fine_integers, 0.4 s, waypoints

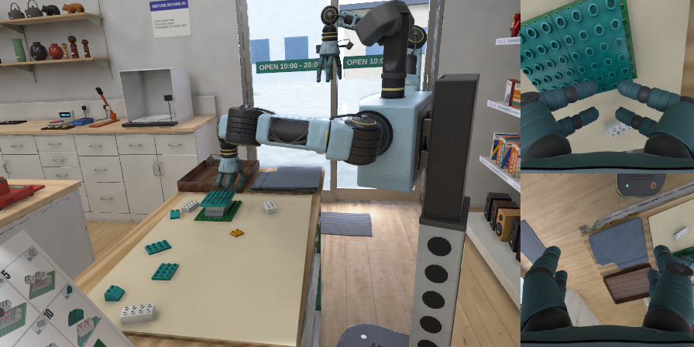R 359 -310 426, 0 0 -100, 0 100 0, 112, tips 19 -66 131, 19 66 131, -19 66 131, -19 -66 131. L 548 120 73, 1 0 -100, 8 -100 0, 20, tips 19 18 108, 19 -18 107, -19 -18 107, -19 18 107. Base. Camera -171 1039 518, 52 -80 -31, -85 -53 -6
35927,-31047,42634,9,-31392,-33,11170,1859,-6585,13116,1857,6570,13121,-1857,6570,13121,-1857,-6569,13122,54842,12026,7258,31359,1259,186,1989,1863,1840,10816,1857,-1769,10738,-1857,-1777,10744,-1857,1771,10747,0,0,0

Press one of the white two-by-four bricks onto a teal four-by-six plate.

35938,-31046,42609,7,-31393,-26,11170,1859,-6583,13116,1857,6567,13123,-1857,6567,13122,-1857,-6567,13122,47338,9708,6880,30620,-6884,2,1732,1862,1782,10897,1857,-1757,10853,-1857,-1766,10860,-1857,1759,10862,-2,-2,0
